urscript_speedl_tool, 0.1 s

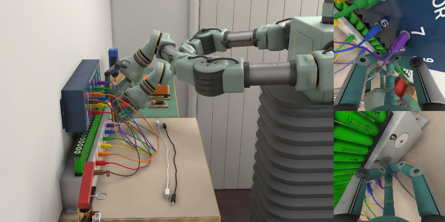R -192 571 1381, -73 68 -11, 67 73 10, 4, tips 0 -6 143, 13 4 145, -11 4 145. L -199 434 1291, -72 69 6, -69 -72 5, 4, tips 0 7 143, 12 -3 145, -11 -4 145. Base. Camera 635, 0 37 93, 100 0 0

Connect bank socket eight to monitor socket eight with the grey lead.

speedl(in_tool([0.002, -0.008, 0.004, 0.00, 0.00, 0.00]), a=5) # right
rq_move(255) # right
set_thumb([0.000, 0.009, -0.016]) # right
set_index([-0.025, -0.012, -0.022]) # right
set_middle([0.031, -0.017, -0.025]) # right
speedl(in_tool([-0.001, 0.004, 0.006, 0.00, 0.00, 0.00]), a=5) # left
rq_move(255) # left
set_thumb([0.000, -0.017, -0.011]) # left
set_index([-0.021, 0.015, -0.015]) # left
set_middle([0.031, 0.017, -0.018]) # left
set_base([0.000, 0.000, 0.00])
